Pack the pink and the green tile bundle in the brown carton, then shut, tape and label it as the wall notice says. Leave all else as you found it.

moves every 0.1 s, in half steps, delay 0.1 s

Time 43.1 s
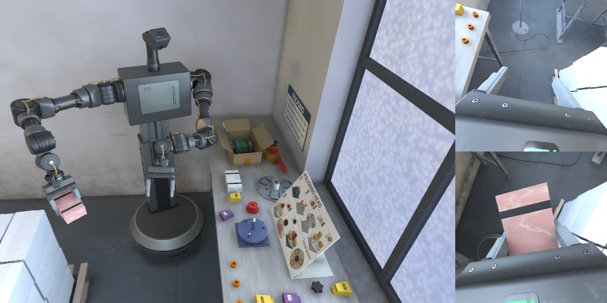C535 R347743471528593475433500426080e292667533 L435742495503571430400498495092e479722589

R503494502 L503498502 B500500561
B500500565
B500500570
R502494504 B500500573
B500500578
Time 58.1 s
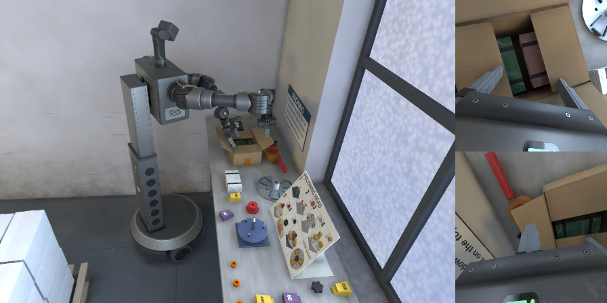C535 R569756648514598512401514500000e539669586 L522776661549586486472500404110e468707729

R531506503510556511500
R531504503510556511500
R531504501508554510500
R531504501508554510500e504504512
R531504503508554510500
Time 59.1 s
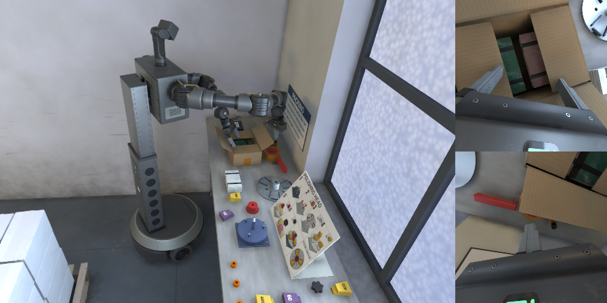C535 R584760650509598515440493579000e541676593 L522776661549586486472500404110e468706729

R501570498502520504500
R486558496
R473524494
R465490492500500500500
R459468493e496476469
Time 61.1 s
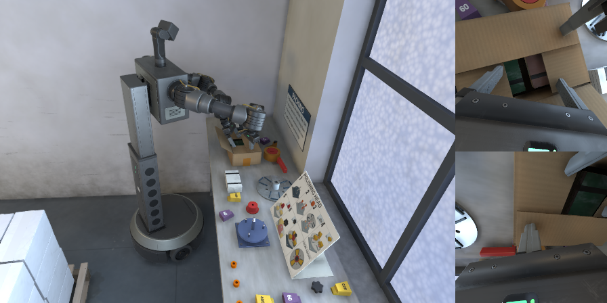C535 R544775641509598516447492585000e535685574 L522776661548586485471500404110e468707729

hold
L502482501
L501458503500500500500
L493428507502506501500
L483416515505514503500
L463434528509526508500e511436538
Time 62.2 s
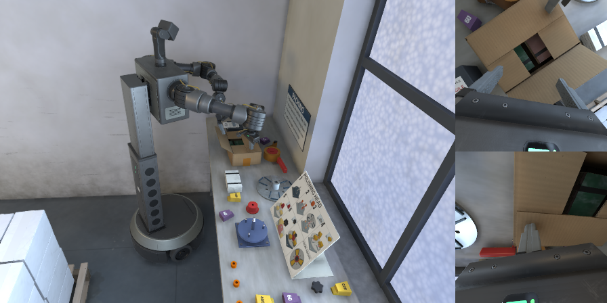C535 R544775641509598516447491585000e535685574 L506759673531593478435503424110e469687746

L432510551506550513500
L440528545505544510500
L463556531503530507500
L490572515
L516552508
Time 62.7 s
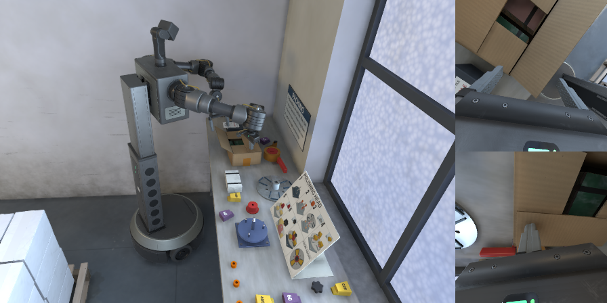C535 R544775641509598516447492585000e535685574 L495768682517595474415500447110e465692757

L532514506
L536482507498502499500
L534466505
L545458507497502498500
L560456510497504498493
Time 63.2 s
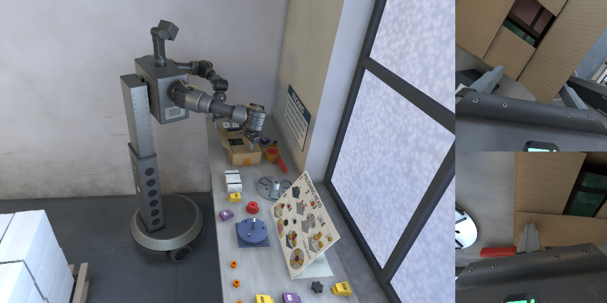C535 R544775641509598516447491585000e535685574 L503765683516595472414500448110e465689756

L575464512497504498500
L584478513497504498460
L585502512495506497460
L583526511494508494468
L568550505493508493500
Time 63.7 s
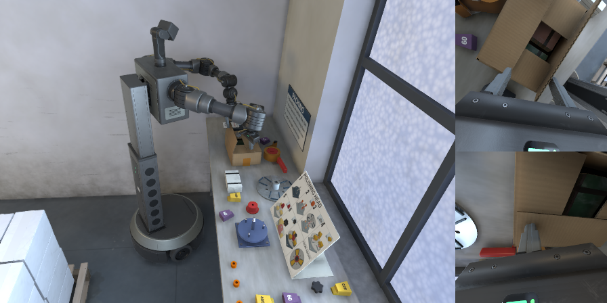C535 R544775641509598516447491585000e535685574 L521763686516593467412499453064e468686751

L548564500493506493500
L524562496495504497500
L509554494
L500534493
hold
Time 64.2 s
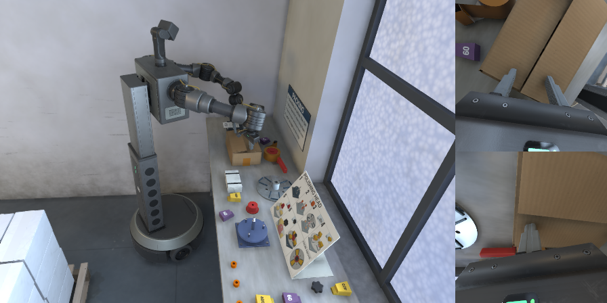C535 R544775641509598515447492585000e535685574 L528774686517591463410499456060e468693746

hold
L494506494498500499500
hold
hold
hold
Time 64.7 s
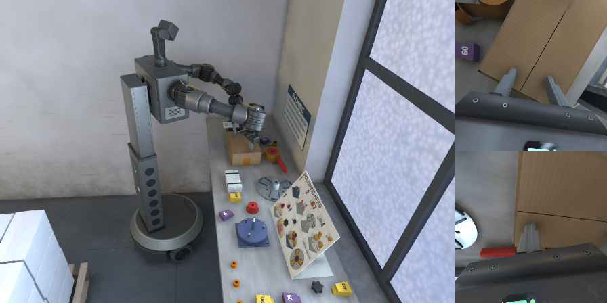C535 R544775641509598515447492585000e535685574 L528774686518591463410500456060e468693747

R503482499 L494506494
R504460500501502498540 L494508494
R524444503503510488540
R540446504505520477540
R558466506507530467540
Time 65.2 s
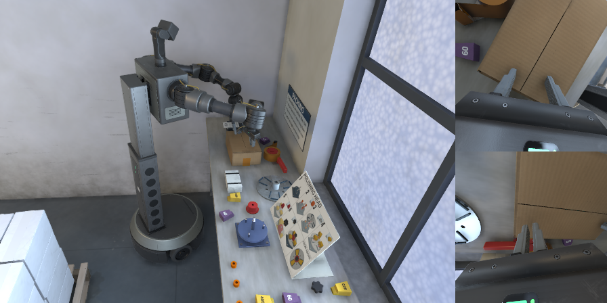C535 R548766642517597516452494588023e535681573 L528774686519591463410500456060e468693747

R566486509509534463540
R567500510513534461532
R568502508516534460500
R567502507519534460500e501522503
R567502507521532459500e497526501
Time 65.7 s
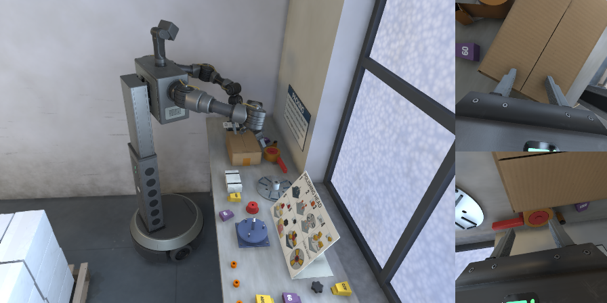C535 R564765644551584517477494597069e535685574 L528774686519591463410500456060e468693747

R567500507523530460500
R566500504525532461500
R566500504527534465500
R565504502528536471500
R562508499531538477500
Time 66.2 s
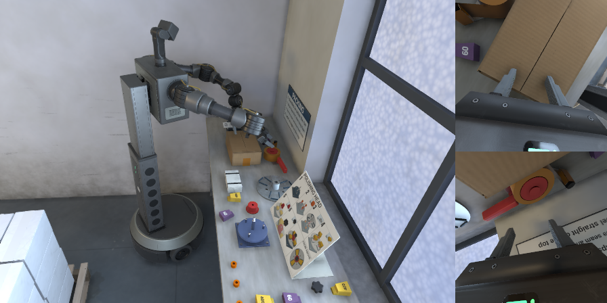C535 R580765646577562514501477597069e534693574 L528774686519591463410500456060e468693747

R559510497533540486500e491546506
R554512497534542491500e484564506
R550516496534544498500e480578509
R542518494533544504500e475584517
R539520492527546510500e472594529
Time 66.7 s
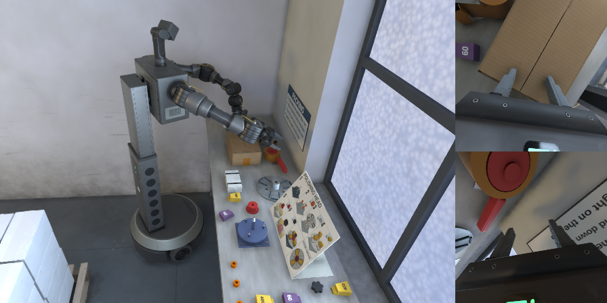C535 R593768645583556501532451581069e530708576 L528774686519591463410500456060e468693747

R529522488521544516500e466598542
R519524486515544521500e462604559
R508522484507542526500e458604577
R501522484502540530500e457596593
R495522482497538534500e461576601
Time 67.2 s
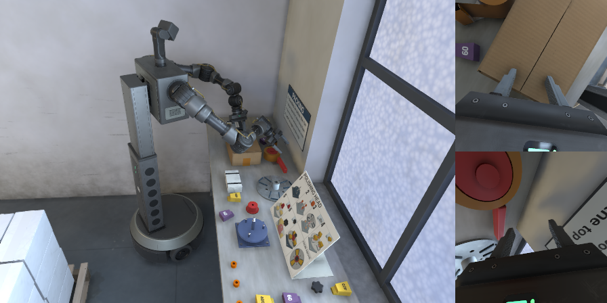C535 R597774642568570479566453558069e521732592 L528774686518591463410500456060e468693747

R490522482495536537500e474550604
R486520481491536540500
R486518484491536540500
R487514487491536537500
R489512488489536536500
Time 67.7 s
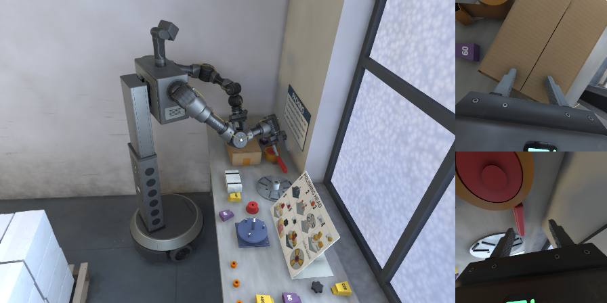C535 R594779637532585459592482535069e519737614 L528774686519591463410500456060e468693747

R489512488491530530500
R492514490493522522500
R495512492497512512500
hold
hold
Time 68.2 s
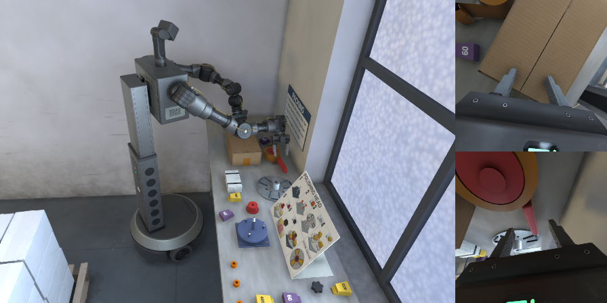C535 R592782635510587451598500520069e524729622 L528774686518591463410500456060e468693747

hold
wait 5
R502516494
R502530489499502502500
R504544483
R505546484
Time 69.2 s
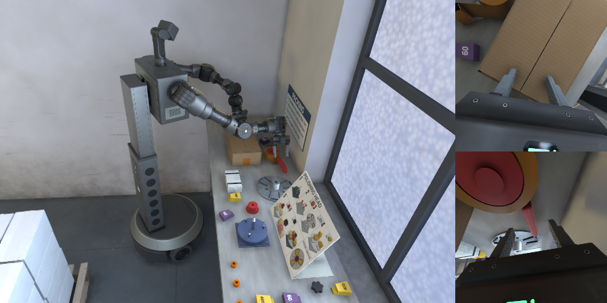C535 R592786634510587451598500519069e525728621 L528774686519591463410500456060e468693747

R504550483
R501546487
R503542488
R502536489
R502522494
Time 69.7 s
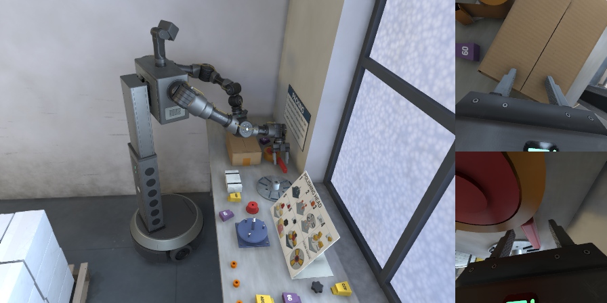C535 R593797630509586451598500519069e525727622 L528774686519591463410500456060e468693747

hold
hold
R500500500500500500460
R501500498500500500460
R500500500500500500460
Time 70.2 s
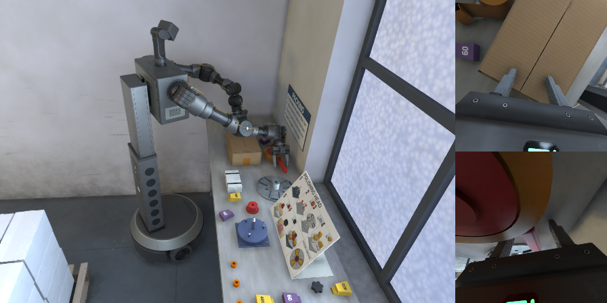C535 R593799630510587451598500519055e525727622 L528774686519591463410500456060e468693747

R500500500500500500460
R500500500500500500460
hold
hold
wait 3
R500480500
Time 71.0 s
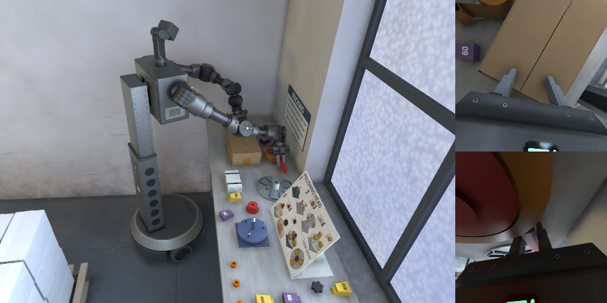C535 R593799630510587451598500519022e525727622 L528774686519591463410500456060e468693747

R501458498e501500487
R503428492e502500478
R506412483503498499500e498506473
R513416465508492488500e484530451
R521432449512484474500
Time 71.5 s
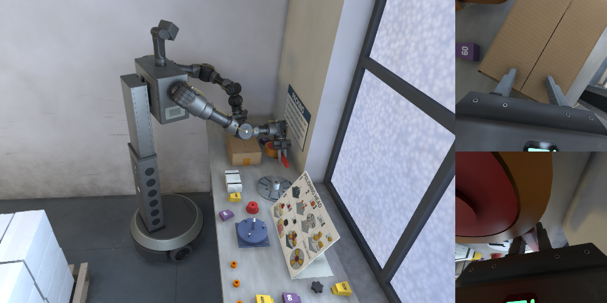C535 R594784627514587452597497522022e524730616 L528774686518591463410500456060e468693747

R528452435515478462500
R530466431517472454500
R530474434519470453500
R528474437519468453500
R529474440519468453500e457470323
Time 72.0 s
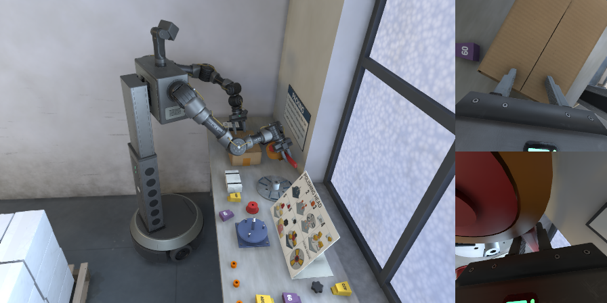C535 R601775612554579470582459540022e514738585 L528774686518591463410500456060e468693747

R526474441520468454500e456444320
R522472443520468451500e455424333
R518466443518468450500
R507462448513472447500
R497454448510476444500
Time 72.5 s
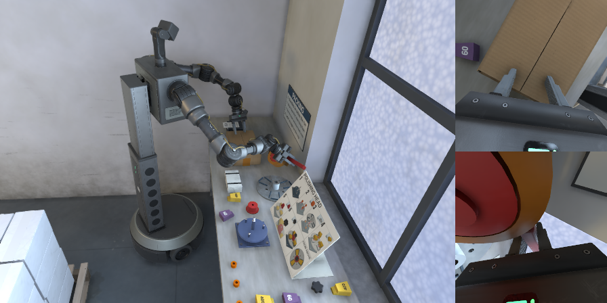C535 R606768598585552497547426549022e503722548 L528774686518591463410500456060e468693747

R482448453502482442500
R471440456497488441500
R457440463493496441500
R447436468488500440500
R429436481480504442500
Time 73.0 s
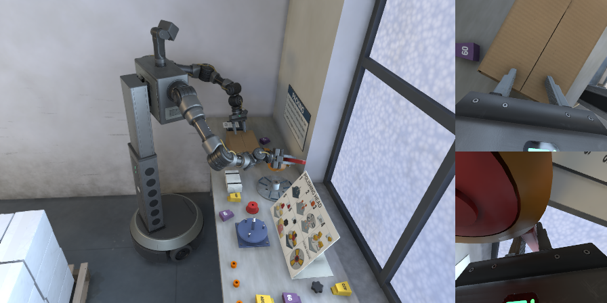C535 R598755589600507507502416555022e493724541 L528774686518591463410500456060e468693747

R417432492473506445500
R405436508466510452500
R399438521460512458500e440554512
R394442532456514465500e422562514
R393444538453516470500e405566518
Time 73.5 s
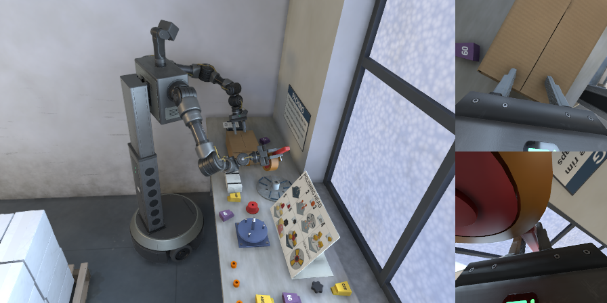C535 R575740591596471504478441578022e479735543 L528774686518591463410500456060e468693747

R392444542453518473500e401560522
R393448545454518475500e396558529
R400458545457518475500e406552532
R411474543462518478500e430540531
R439504537475512484500
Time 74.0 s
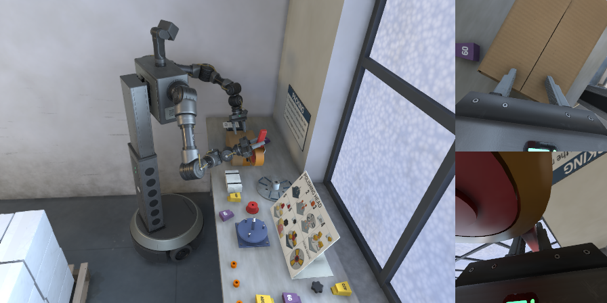C535 R550730601588454504484479596022e457748549 L528774686518591463410500456060e468693747

R470530528488506492500
R491530518
hold
hold
hold
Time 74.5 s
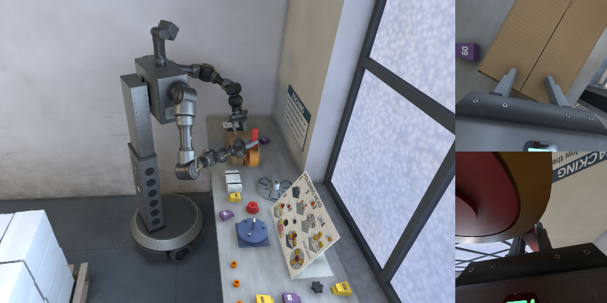C535 R546734605587451504486484598022e454751553 L528774686518591463410500456060e468693747

R500510514497498501500
R499520531
R497526541497498501500
R496524540
R496516533
R497506524
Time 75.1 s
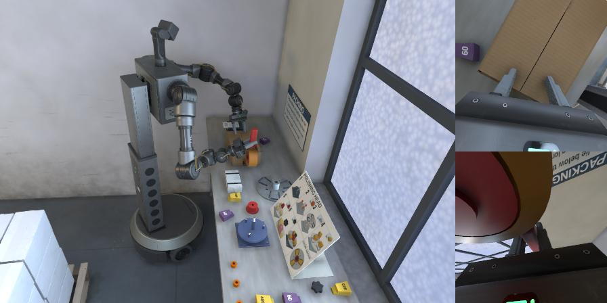C535 R546739613587451506485486598022e453756559 L528774686518591463410500456060e468693747

R497488512
R500472504
R500458500
R500450500
R499446502
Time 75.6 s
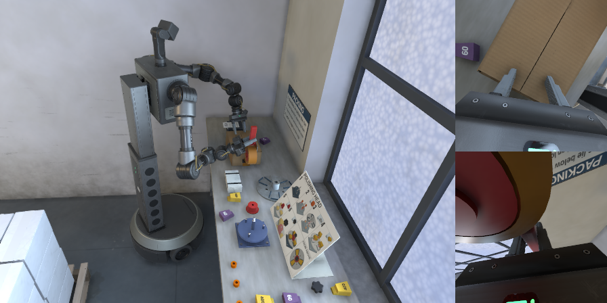C535 R545734615587451507485487598022e454755558 L528774686518591463410500456060e468693747

R499446502e518492490
R501450503
R501454503
R500464504
R499474509
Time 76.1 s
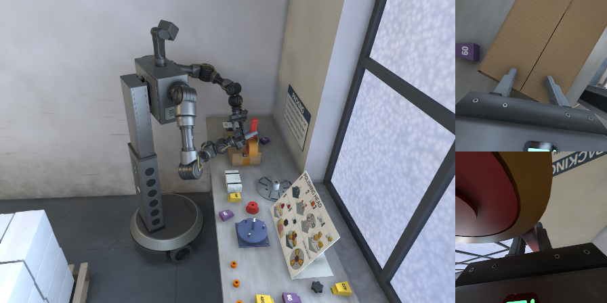C535 R545722615587451507485488598022e458753556 L528774686518591463410500456060e468693747

R498488518
R498496525
R496504533
R494508539
R494512532
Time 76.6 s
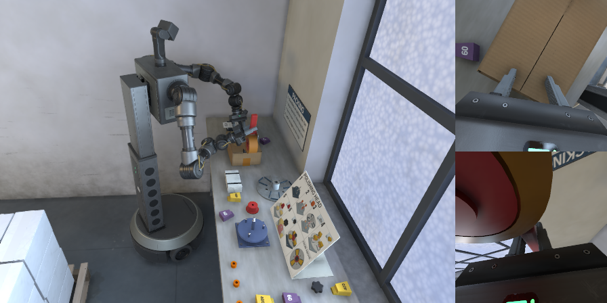C535 R544720620587451506485486598022e458757562 L528774686518591463410500456060e468693747

R498508515
hold
hold
hold
R497508524497500501500
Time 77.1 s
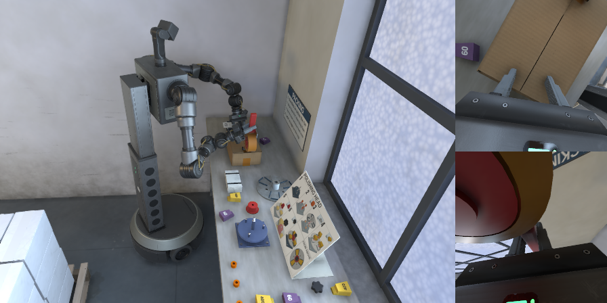C535 R544720623587451505485484597022e458758564 L528774686518591463410500456060e468693747

R494510546499500502500
R493512559502500501500
R492512561502500501500
R492512561502500501500e498522558
R492512561502500501500e498520558
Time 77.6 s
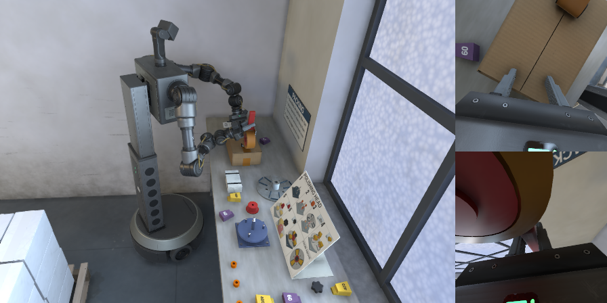C535 R542721634587451503485480597022e456764578 L528774686518591463410500456060e468693747

R493512559502500501500e498518558
R490512560502500501500 L496504495
R492512561502500501500 L498486499500500500500
R491510563497500501500 L505466508501500498480
R488500578482500498500 L524452541505498489500
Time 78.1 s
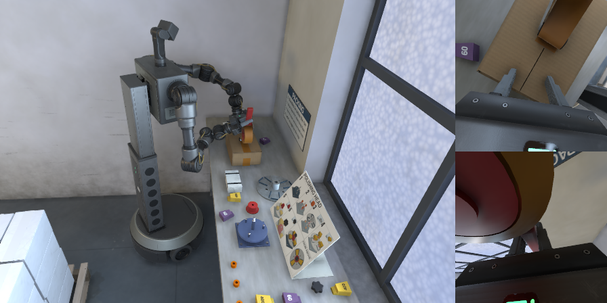C535 R540722648588452500486474596022e455768594 L528773686518591463410500456060e468692747

R485490597464498496500 L542454575506498483500
R484488611454498494500 L557462600510498478500
R485492616451500495500e525500542 L564472608511498476500
R485500616451500495500e525500547 L565476610512498474500
R484506613454500494500e522498547 L566476609511496476500
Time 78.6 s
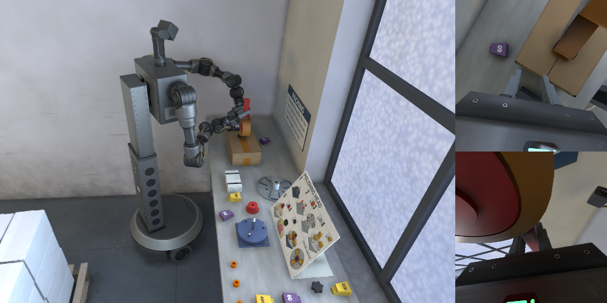C535 R536718673585450515486505599022e460769606 L541763708535589471413520456040e465685758

R484514613454498494500e516498549 L566476609511496476500
R484520613456498495500e514496549 L566476609512496477500
R484526613456498495500e512496552 L565476610513496475500
R484530613457500496500e508494555 L566474609513496475500
R484536611460500496500e504492557 L566476609513496475500
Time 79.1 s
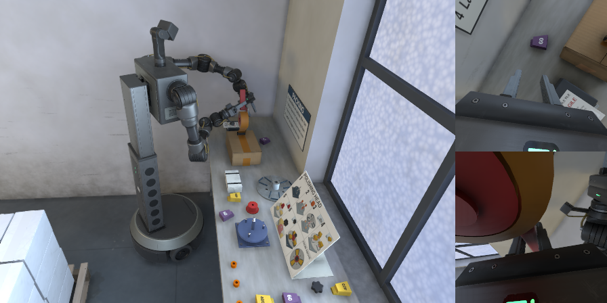C535 R533719697583454532487539591022e464768618 L555757732552583480419539456040e462682765

R483540608462500497500e504490557 L566474609513496475500
R484546603462500497500 L562476606513496475500
R486548600462500497500 L558476602514496478500
R486554600462498497500 L549480586512498481500
R487552591466498497500 L538484563509498487500
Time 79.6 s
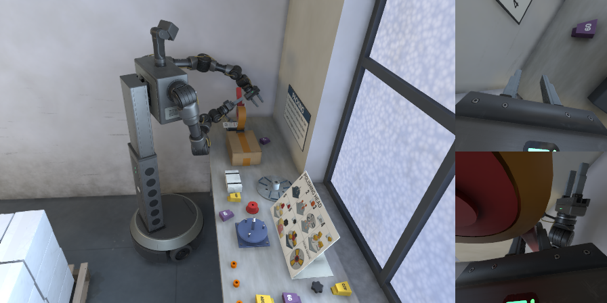C535 R529728722581464546490569571022e466765632 L570751758567574490430559459040e463684763

R488540571479498499500 L521492535505498492500
R491524544493500500500
R495522523
R497528512 L500500500
R500542504
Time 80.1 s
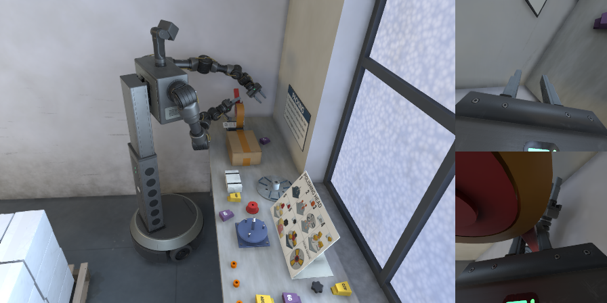C535 R527734736580470552492581558022e465763639 L573749764571570493433563461040e463685762

R501554498e493502503
R502560494e496502500
R504562493e499500502
R503560495e492500505
R503552492e493500507
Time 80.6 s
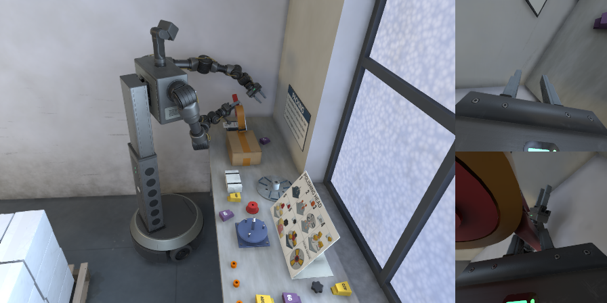C535 R527745736580471553492582556028e466763639 L573749764571570493433563461040e463685762

R501530487522498507500e490500505
R505508477531498508500e487502501
R509486460544500509500e482506495
R511474445553500510500e478508490
R512470437559500512500e474510488
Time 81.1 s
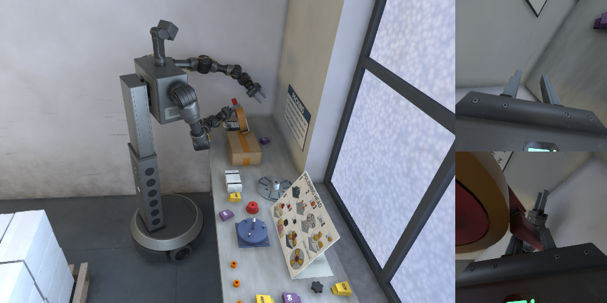C535 R527746733580467551492577563031e467764636 L573749764571570493433563461040e463685762

R512474434561500516500e469508492
R511484438560500514500
R512490444555500514500
R510498462548500514500
R507502481539498513500
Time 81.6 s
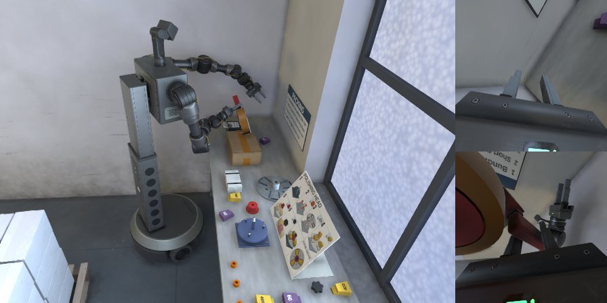C535 R529737721580457541490558581034e466765631 L573749764571570493433563461040e463685762

R504500500535498513500
R501496513534498514500
R500498512
hold
hold
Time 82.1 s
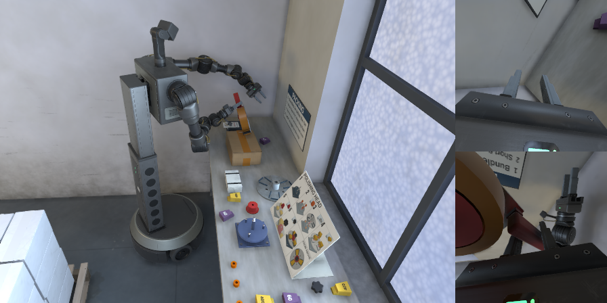C535 R529734722581455538488551585034e464764635 L573749764571570493433563461040e463685762

hold
hold
R502514497
hold
L506506502
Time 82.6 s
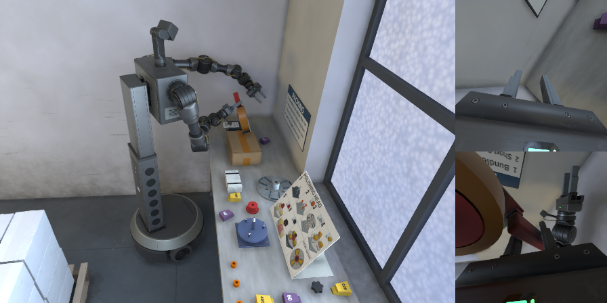C535 R529733722581455537488550586034e464764635 L573749764571570493433563461040e463685762

L506506502
hold
hold
R502514497519500507500
R502514497514500504500
